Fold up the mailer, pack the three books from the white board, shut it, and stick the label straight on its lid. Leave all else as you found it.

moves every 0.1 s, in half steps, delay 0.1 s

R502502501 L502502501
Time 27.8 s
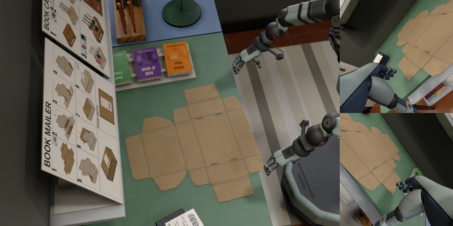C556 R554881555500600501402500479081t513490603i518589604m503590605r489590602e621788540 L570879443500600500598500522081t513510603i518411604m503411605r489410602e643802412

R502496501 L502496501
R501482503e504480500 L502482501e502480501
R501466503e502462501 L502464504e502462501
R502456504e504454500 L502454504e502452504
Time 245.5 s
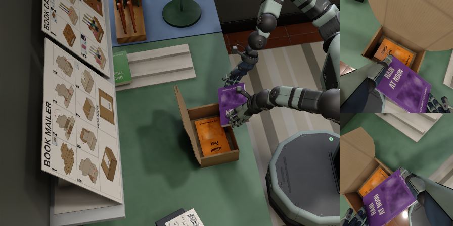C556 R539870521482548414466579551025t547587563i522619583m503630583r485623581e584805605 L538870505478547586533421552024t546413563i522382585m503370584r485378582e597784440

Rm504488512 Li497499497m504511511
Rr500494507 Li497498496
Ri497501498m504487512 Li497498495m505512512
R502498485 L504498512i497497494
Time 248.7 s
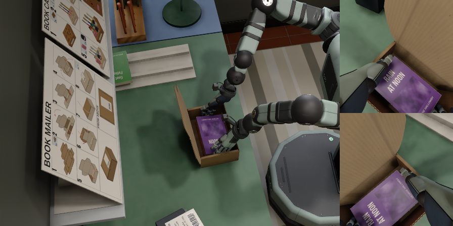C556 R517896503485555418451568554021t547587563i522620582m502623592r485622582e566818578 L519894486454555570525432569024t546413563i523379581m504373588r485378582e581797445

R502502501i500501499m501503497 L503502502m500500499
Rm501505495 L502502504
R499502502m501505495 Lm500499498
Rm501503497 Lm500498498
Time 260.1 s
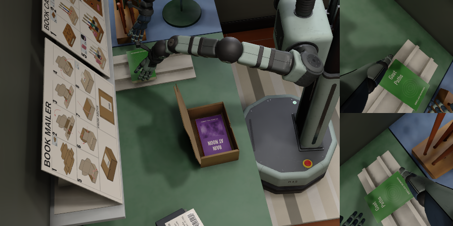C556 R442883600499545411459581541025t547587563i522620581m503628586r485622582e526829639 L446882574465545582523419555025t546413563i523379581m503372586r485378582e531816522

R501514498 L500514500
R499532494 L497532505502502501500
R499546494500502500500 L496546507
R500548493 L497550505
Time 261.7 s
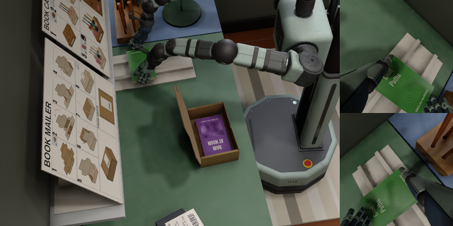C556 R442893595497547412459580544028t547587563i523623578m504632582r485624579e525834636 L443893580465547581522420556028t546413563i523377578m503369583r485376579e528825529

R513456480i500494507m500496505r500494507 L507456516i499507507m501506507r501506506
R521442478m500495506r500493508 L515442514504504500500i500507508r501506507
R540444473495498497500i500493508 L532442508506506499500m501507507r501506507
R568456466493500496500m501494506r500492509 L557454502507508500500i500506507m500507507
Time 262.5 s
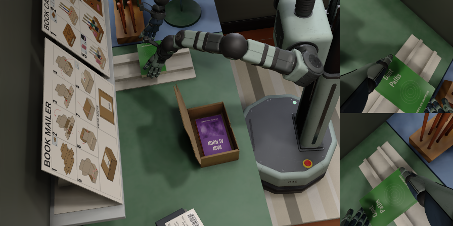C556 R457879591493548413463580547027t547587563i523622579m504630584r485623580e532818650 L458879575469549582522420556026t546413563i523378579m504370584r485377580e535807518

R596482455493502496500r500491510 L589480496509512496500
R596482455491500495500i499492508m500493507r500492508 L588480498509512496500i499510510
R596480455491500495500i499492509m500493508 L590480499509512496500i499509509m500507508
R596480455491502495500r500493507 L590480499509512496500
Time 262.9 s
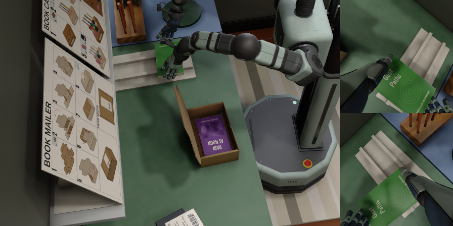C556 R478875585491549414469581550025t547587563i523621581m504629585r485622581e539812660 L478875569475550583522419555026t546413563i523378579m504370585r485377580e546794505

R596480455491502495500r500491509 L591480497509512496500m500508508r501508508
R597480454490502496500i500492508m500492508r500490509e515490514 L591480497511512497500i499509510
R587482457490502496500i500493508 L583480499511512497500r501508508
R573484461490500496500m500493507 L571482504511510497500i499510510m501508508
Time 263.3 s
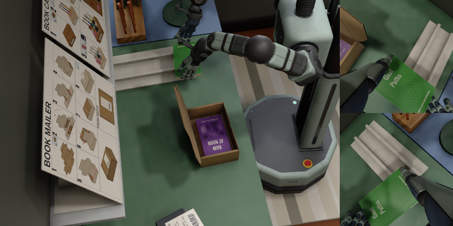C556 R495872581488550414473581552026t547587563i523621581m504629585r485622581e543809662 L494872565480550584522419554026t546413563i523378579m503371585r485378581e553790498

R551490466490498496500m500492507r501490510 L550488510510508499500i499511511r501508509
R528494473489498498500i499491509 L526494516r501508509
Li499511511m501508509r501509509
Ri499491508 Li499512512r501508508
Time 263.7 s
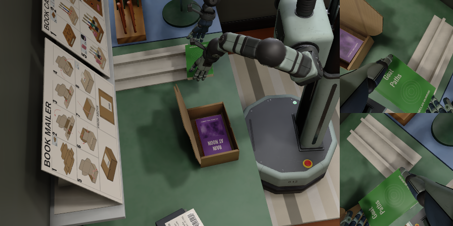C556 R505870578487551415476581553025t547587563i523621581m503629585r485622581e545806662 L505870562483551584522419554026t546413563i523378580m504371585r485377581e559787493

Ri499492507m501493507r500490510
Ri499491508 Lr501509509
Ri499490509m501494507 Li498512512m500509509
Ri499491508 B498503501
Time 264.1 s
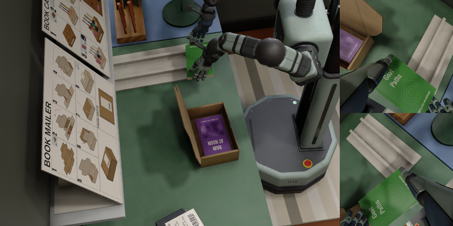C556 R505870578487551415476581553025t547587563i523621580m504629585r485622581e545806662 L504870562483551584522419554026t546413563i523379580m504371586r485378582e559787493

Ri499492508m500493508r501489511 B494510505
Ri499490510m500492509 Li498512511m501508507 B487521510
Lm501507506 B480532515
Rm501491509 B473541520
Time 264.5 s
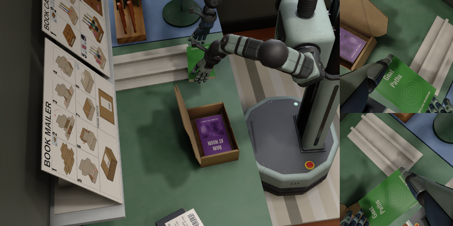C556 R508871571489551415476582552026t547587563i522621580m503630585r485623581e547806652 L508870555481552584521419555025t546413563i523379581m504372586r485379582e567787483

Ri499491509m501492508r501488511 Lm500507507r501508508 B469547523
Rm501492508r501488511 Li498512511 B466552525
Ri499491509m501492509 B465554527
R504498479r501489511 B465553526
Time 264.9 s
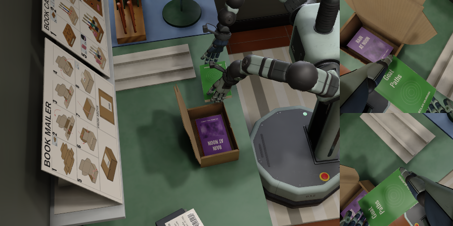C556 R522870546494551414472581551025t547587563i522621580m504629586r485622582e554806633 L522870530476551583518419556025t546413563i523379581m504372586r485378582e582787465

Rm500492508 B467550525
Ri499491510m500488511 Li498513512 B470546522
Rm500489510 B477537518
Ri499490510m501492508 B482528514
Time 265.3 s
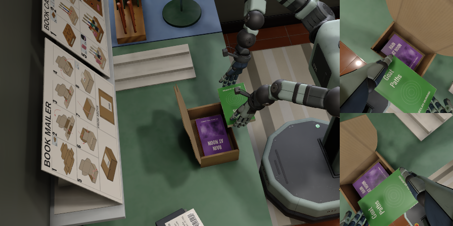C556 R541870515501552414468581549025t547587563i522621581m503628586r485622582e567806602 L543870499469551580513419557025t546413563i522379581m504372586r485378582e609787438

Lr501508507 B489517509
Ri500491509m501493507 L495498532511506502500
Ri499490509
hold
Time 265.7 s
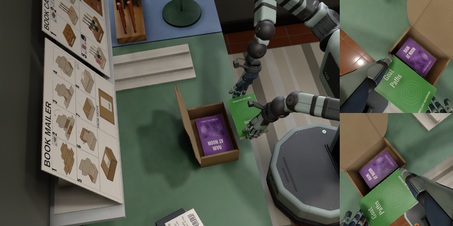C556 R546870507502552414467581548025t547587563i523621581m504628586r485622582e569806598 L548870491468551580512419557025t546413563i522379581m503372586r485379582e614787434

Rm501493507 Lm501507508
Rr501489510
Li498514512m501507507
Rm501493506 Lm501506506
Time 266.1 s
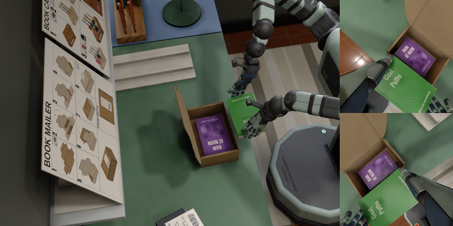C556 R545870508502552414467581548025t547587563i522620581m504628586r485621582e569806597 L548870492468551580512419557025t546413563i522379581m504371586r485379582e614787434

Ri499491509
Li498514513m501506507r501507508
hold
Rr501490510 Lm501506506
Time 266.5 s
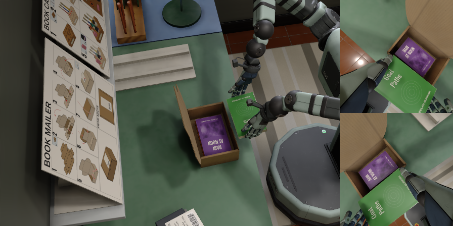C556 R545870508502551414467581548025t547587563i523621581m504628586r485621582e569806597 L547870492469551580512419557026t546413563i523379580m504371585r485378582e614787434

R505498477i499490510m501494507 L496496521m500510509
R483498473487496502500 L475498518510504506500
R458502469488496504500 L451500515509504508500m500506506
R439504465488498504500r501489510 L430502511508506510500
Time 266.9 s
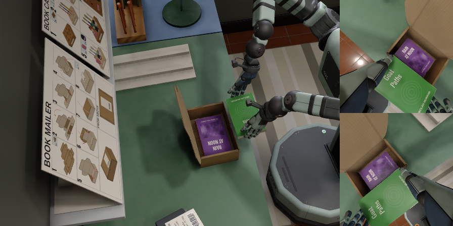C556 R542870507502551414466581548025t547587563i523621581m504629585r485622581e568806596 L544870491468551580513419557025t546413563i522380581m504372587r485379583e611788435

R427504462489498507500 L418502508507506511500m501505505
R424504460488498509500r501489510 L416502507509506512500r501507507
R425506461488496509500m500493507 L418504508507506511500m501505505
R436516463491498506500 L427516512505504510500
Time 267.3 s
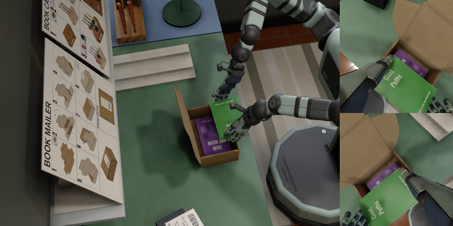C556 R525872504498551414462579548025t547587563i523621581m504629586r485622582e564809589 L527871488465551579517421559025t546413563i522380581m504372586r485379583e603793439

R451530465492498505500i499489510r501489510 L441530515505504508500
R475546468493498503500 L465544518504504505500m501504505r500507506
R495554474496498502500r501489510 L486552522502502504500
R505554477496498502500r501489510 L499554525502502504500
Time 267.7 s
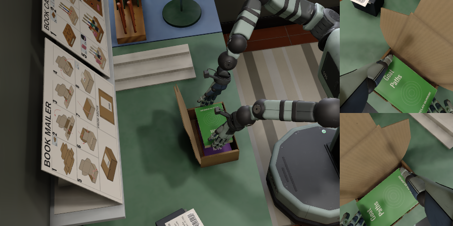C556 R515880502495553415460577550024t547587563i523620582m504627587r485620583e561813583 L516879486464553577519424562025t546413563i522380582m504372586r485379582e595799443

R507548481496498502500m501495505e484532488 L502550523503502502500m501504504r501507507
R508538484494498501500 L502540520r501507507
R505526489496498500500i499491509m501496504 L502528513504502500500m501502502
R503518495502500501500m501497503r501491508 L501518506497500501500m501503503r501506506
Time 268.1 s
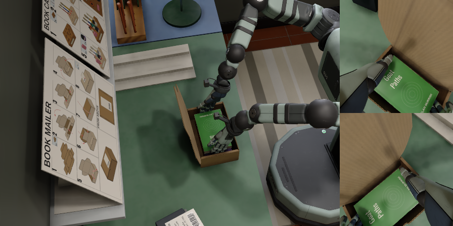C556 R514890502493555417459574553023t547587563i522618583m504626589r485619584e559817581 L516889486463555574518426564024t546413563i522381583m504373588r485380584e591802444

R501510498506502501500i499493507r501492507 L502510501493498500500r501505505
R501504498503502502500i499493507 L503506502i499511509m500499498r501503503
Ri499495505m500504496 Li499507505m499498498r501502502
Ri499496503m499505495r501496504 Li500505504m499497497r501499499
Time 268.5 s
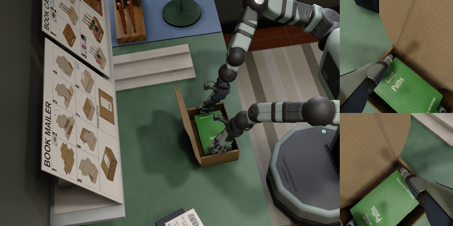C556 R514892503491559420460571557020t547587563i522615588m505623591r485615588e558817579 L516891485462559571517429568020t546413563i522386588m505376590r485385588e591802447

Ri500497502m499503497r501497503 Lm499496496r501498498
Ri500498501m499503497r501499501 L502500504i500505504r501497498
Rm499503497r501501499 Li500504503m498497496r500499499
Ri500499501m499503496r502502499 Li500503503m498496496r499497496
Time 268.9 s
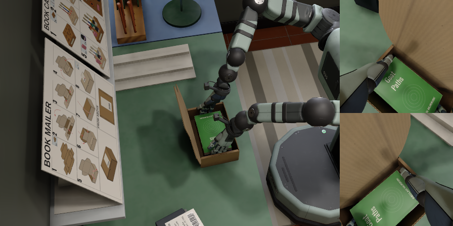C556 R514892502491559420460571557022t547587563i522615587m504628587r485616588e558817579 L516891485462559571517429568022t547413563i522384586m504373588r486381586e591802446

Ri500499501r502502499 Li500504504m499496495r499497496
Ri500499500m500499500r501502498 L503500502500500500500i500504503m499497496
Ri500499500m501500500 Li500503503
Ri500501499m501501498r500501498 Li500502502
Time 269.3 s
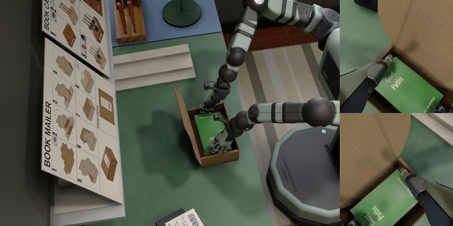C556 R514892502491559420459572557022t547587563i522617585m503627588r486619585e558817579 L516891486462559571517428568023t546413563i522384586m503371585r485379582e591802447

Ri500503497m500499500 Li500500501
Ri500503497r499502497 Li500501501m500499498
Rm500499500r499502497 Li500502502m501499499
Rm500504495r499502496 L501502498i500502501
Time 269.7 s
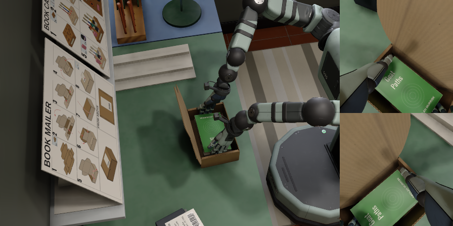C556 R514892502491559419459572556022t547587563i522619582m503625590r486619585e558817579 L516890486462559572517428568024t546413563i522382584m503370584r485379582e591802446

Ri500501499m500505494r499502496 Lm501499499
Rm500505493r499502495 Li500501500m501500500
Rm500500499r499502495 Li500500499m501500501
Rr500501497
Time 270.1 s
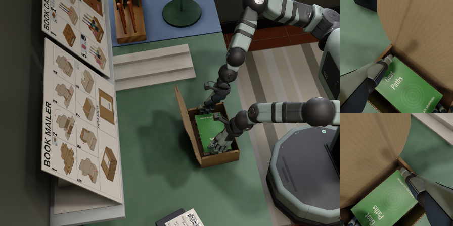C556 R514891502492558419459572556024t547587563i522620581m503627588r485621583e558817579 L516890486462559572517428568024t546413563i522383585m504370584r485379582e591802446

Rr500501500 Li500497497m500501501
Rm500503496r500504497
Rr500500501 Lm500501501
R502498501 L502498501
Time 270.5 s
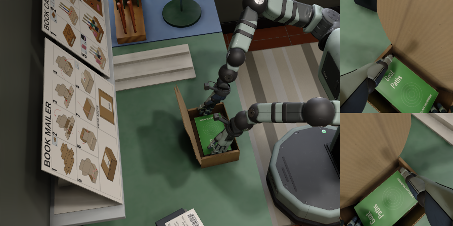C556 R514892502492558419459572556023t547587563i522620581m504625590r485623580e558817579 L516891486462559572517428568025t546413563i522380582m504371585r485379582e591802446

R502480501 L503480499i500499500
R503458499 L503458499
R504438500 L504436500500500500500
R505426503 L504426500i500500499
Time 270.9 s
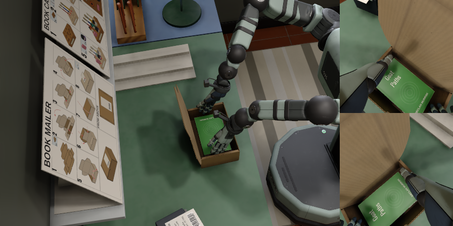C556 R514884502491558419459572556023t547587563i522620581m504626590r485622582e560813580 L516882486462559572517428568026t546413563i522379581m504371585r485379582e594798446

R508424514496498500500 L512424491504502500500i500501500
R512428531492496498500 L524430477508504502500
R518438551488494497500 L539438460512506503500
R525448567483494497500 L548448449517508503500
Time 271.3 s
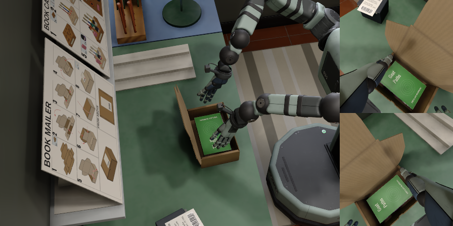C556 R516869506493555417459575553023t547587563i522620581m504626590r485622582e564807585 L520868482463555574519426564025t546413563i522380581m504371586r485379582e601793443

R524458564483492497500 L547458454517508503500
R520466555485494498500 L540468459515506502500
R512482531 L524482477509504501500
R505496510498498499500 L508496491
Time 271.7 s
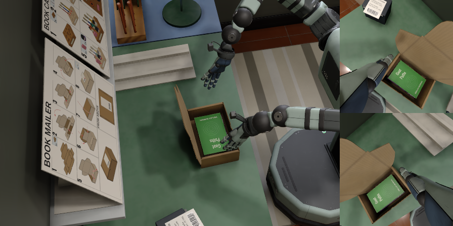C556 R521860519498545411459581542023t547587563i522620581m503626590r485622582e571808605 L529859473465545582523419554025t546413563i522380581m504371586r485379582e615791428

hold
hold
hold
hold
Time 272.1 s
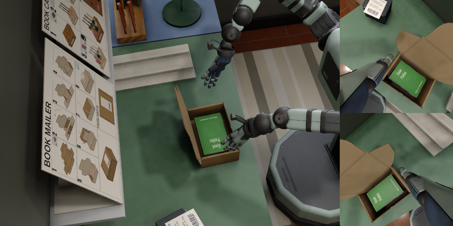C556 R521861519499545411459581542023t547587563i522620581m503626590r485622582e571808605 L529859473466545582523419554025t546413563i522380581m504371586r485379582e615791428

R503500502 L504500500
R502500504 L503500502
L503500502
hold
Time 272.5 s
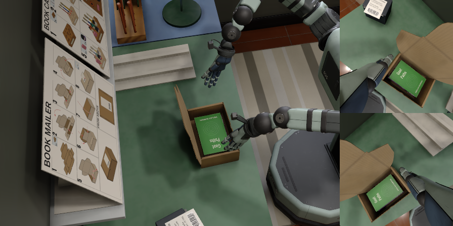C556 R521860519499545411459581542023t547587563i522620581m503626590r485622582e572808605 L529859473466545582523419554025t546413563i522380581m504371586r485379582e615791428

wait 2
Lt508505503i499503504m500502502
Lt519525515i498508509m500509508r501504504
Lt514550531i497520518m499523516r502513512
Lt487570537i496526518m499529516r503519515
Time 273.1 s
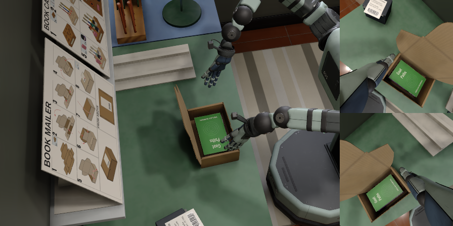C556 R521860519499545411459581542023t547587563i522620581m503626590r485622582e572808605 L529859473466545582523419554032t559426571i521385587m504377591r486381584e615791428

Lt455574528m500526511r503524514
Lt456549514i498513507m500516505r502514508
Lt471529500m500510501r501512505
Lt490513497m500505500
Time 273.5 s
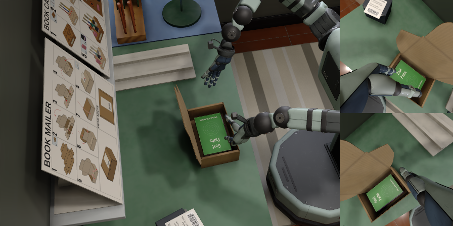C556 R521860519499545411459581542023t547587563i522620581m503626590r485622582e572808605 L529859473466545582523419554077t528498606i517411604m503405605r489403600e615791428

Lt492507498
Rt507495503i500497504m500502498
Rt519475515i498488512m500494505r501496504
Rt513450531i497480518m500482512r502489510
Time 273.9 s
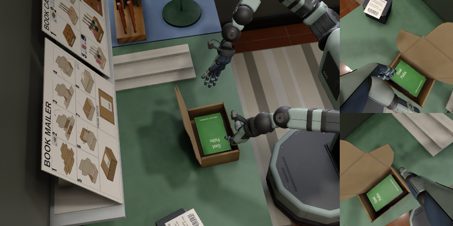C556 R521860519499545411459581542024t548586563i522620582m503626589r485622582e572808605 L529859473466545582523419554081t514511603i517411604m503410605r489409602e615791428

Rt487429538i496474518m500469515r504476517
Rt455426528m500471510
Rt453447512i498488506r502486508
Rt471471500r501489504
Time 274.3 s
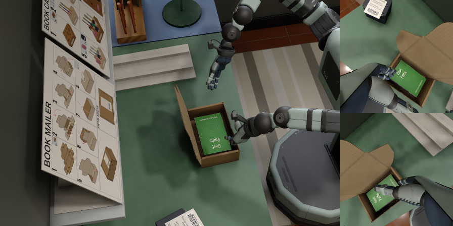C556 R521860519499545411459581542065t546519603i518595602m504597604r488601598e572808605 L529859473466545582523419554081t513511603i517411604m503410605r489409602e615791428

Rt490487497
R503500499t494500500i500498501m500498500r500493502 Lt500499500i500505501m500502500r500502500
R501496498504494505500t495507501i500495502m500495500r500493501 L497500493499508506500t500495501i500509501m500506500r500505500
R500492496510488511500t496511501i500492501m500492500r500491500 L491500485496516510500t500492501i500511501m500509500r500508500
